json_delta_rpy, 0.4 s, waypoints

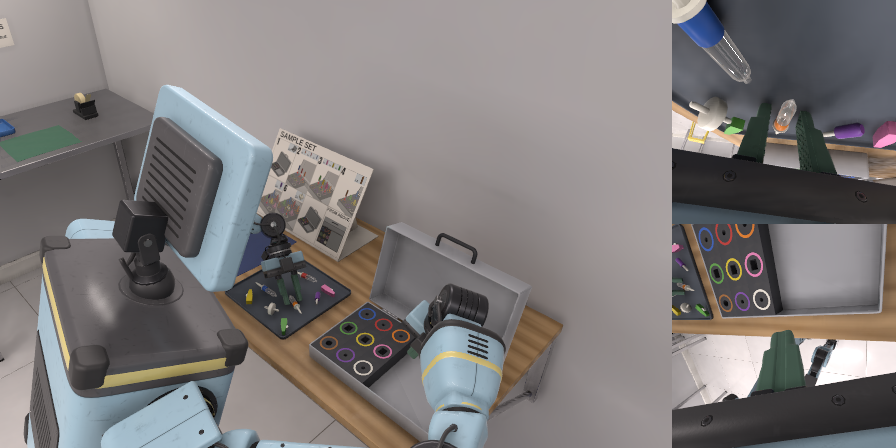R 505 -175 216, -2 45 -89, 28 -85 -44, 0. L 462 287 20, -6 -62 -78, 100 -9 0, 26. Base. Camera -18 -733 1022, 43 71 -56, 86 -52 0

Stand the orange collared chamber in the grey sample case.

{"right": {"position": {"x": 0.2, "y": -0.1, "z": -0.1}, "rotation": {"roll": 0.0, "pitch": -0.1, "yaw": -0.1}}, "left": {"position": {"x": 0.0, "y": 0.1, "z": -0.1}, "grip": 0.02}, "base": {"forward": -0.2, "left": 0.0, "turn_left": 0.0}}
